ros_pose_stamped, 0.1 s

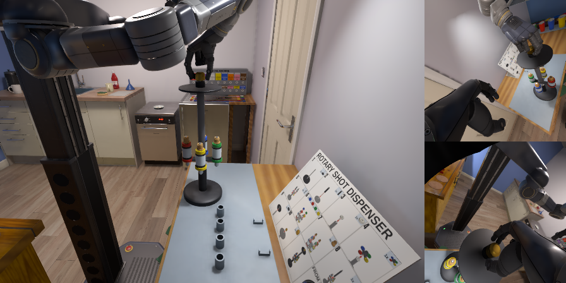R 421 -36 476, 0 0 -100, -89 46 0, 40, tips 15 20 124, 24 74 126, 6 74 125, -10 40 66, -21 39 60. L 410 216 532, 0 0 -100, -82 57 0, 44, tips 15 -17 124, 23 -76 125, 7 -76 125, -10 -40 66, -22 -39 60. Base. Camera 485 -734 565, -3 91 -42, 100 4 0
right_pose: {position: {x: 0.4212, y: -0.0356, z: 0.4761}, orientation: {x: 0.519, y: -0.855, z: 0.000, w: 0.002}}
right_gripper: {position: 0.0395}
right_thumb: {thumb_x: 0.0148, thumb_y: 0.0195, thumb_z: 0.1245}
right_index: {index_x: 0.0236, index_y: 0.0740, index_z: 0.1256}
right_middle: {middle_x: 0.0065, middle_y: 0.0741, middle_z: 0.1250}
right_ring: {ring_x: -0.0100, ring_y: 0.0402, ring_z: 0.0662}
right_little: {little_x: -0.0213, little_y: 0.0389, little_z: 0.0597}
left_pose: {position: {x: 0.4098, y: 0.2161, z: 0.5324}, orientation: {x: -0.465, y: 0.885, z: 0.000, w: 0.001}}
left_gripper: {position: 0.0439}
left_thumb: {thumb_x: 0.0147, thumb_y: -0.0172, thumb_z: 0.1244}
left_index: {index_x: 0.0234, index_y: -0.0760, index_z: 0.1254}
left_middle: {middle_x: 0.0066, middle_y: -0.0763, middle_z: 0.1253}
left_ring: {ring_x: -0.0099, ring_y: -0.0399, ring_z: 0.0662}
left_little: {little_x: -0.0216, little_y: -0.0387, little_z: 0.0596}
base: {forward: 0.0000, left: 0.0000, turn_left: 0.000}

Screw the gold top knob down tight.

right_pose: {position: {x: 0.4213, y: -0.0359, z: 0.4760}, orientation: {x: 0.518, y: -0.855, z: 0.000, w: 0.002}}
right_gripper: {position: 0.0366}
right_thumb: {thumb_x: 0.0148, thumb_y: 0.0225, thumb_z: 0.1245}
right_index: {index_x: 0.0236, index_y: 0.0710, index_z: 0.1256}
right_middle: {middle_x: 0.0065, middle_y: 0.0721, middle_z: 0.1250}
right_ring: {ring_x: -0.0101, ring_y: 0.0403, ring_z: 0.0655}
right_little: {little_x: -0.0210, little_y: 0.0388, little_z: 0.0597}
left_pose: {position: {x: 0.4099, y: 0.2156, z: 0.5325}, orientation: {x: -0.465, y: 0.885, z: 0.000, w: 0.001}}
left_gripper: {position: 0.0440}
left_thumb: {thumb_x: 0.0145, thumb_y: -0.0174, thumb_z: 0.1244}
left_index: {index_x: 0.0233, index_y: -0.0760, index_z: 0.1254}
left_middle: {middle_x: 0.0066, middle_y: -0.0760, middle_z: 0.1253}
left_ring: {ring_x: -0.0100, ring_y: -0.0398, ring_z: 0.0662}
left_little: {little_x: -0.0213, little_y: -0.0387, little_z: 0.0596}
base: {forward: 0.0001, left: 0.0001, turn_left: 0.000}
